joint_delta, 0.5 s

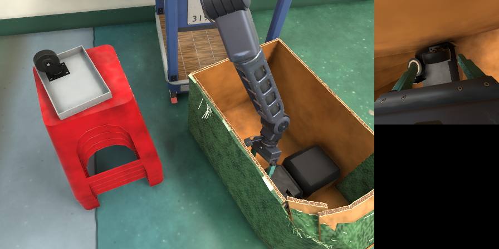R joints 10 101 29 75 50 -39 0, 887 12 277, 41 -19 -89, -89 -31 -34, 92. Camera 1332 -374 1389, -53 10 -84, 17 99 2

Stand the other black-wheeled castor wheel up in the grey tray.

R487552497403531535453500
